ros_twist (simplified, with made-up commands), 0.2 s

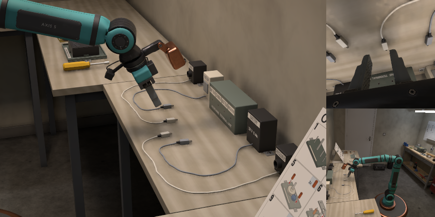R 646 -217 944, 41 -8 -91, 20 98 0, 32. Camera 61 -1585 1567, 37 84 -40, 91 -41 -2

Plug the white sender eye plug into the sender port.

twist: {linear: {x: 0.048, y: 0.009, z: -0.048}, angular: {x: -0.03, y: -0.03, z: 0.01}}
gripper: {position: 0.032}
